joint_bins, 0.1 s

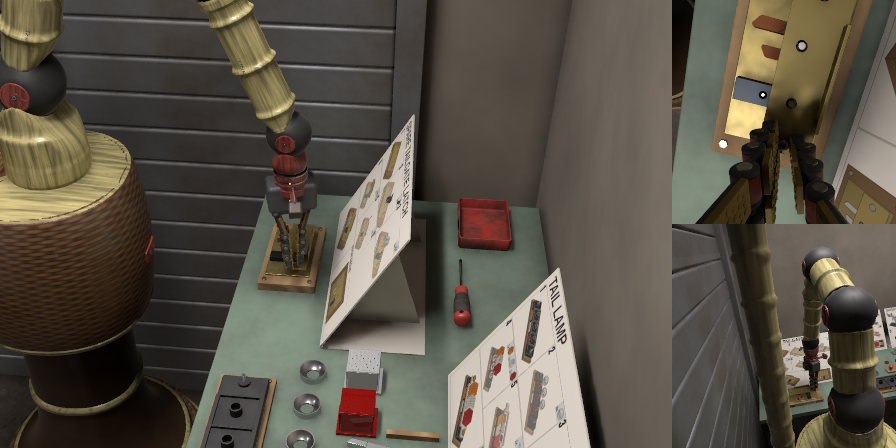R joints 5 15 43 99 0 22 -107, 503 -38 65, 0 0 -100, 97 23 0, 8. Torso joints 263. Base. Camera 646 -1299 1078, -4 80 -59, 100 5 0

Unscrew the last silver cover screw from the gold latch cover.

128 128 128 128 128 128 85 15 128 128 128 128
